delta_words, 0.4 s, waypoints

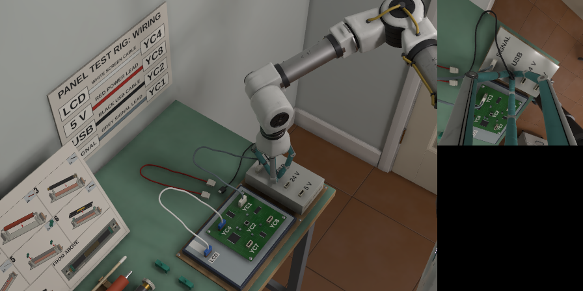R 150 1368 1014, 8 99 10, 81 -1 -59, 7, tips 0 -7 196, 6 10 202, -7 10 202. Base. Camera 1437, 0 78 63, 100 0 0

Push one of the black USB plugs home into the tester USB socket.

R right 1 down 3 near 1 tipaway 0 close 7t500511496i498486496m502487496 B500500500
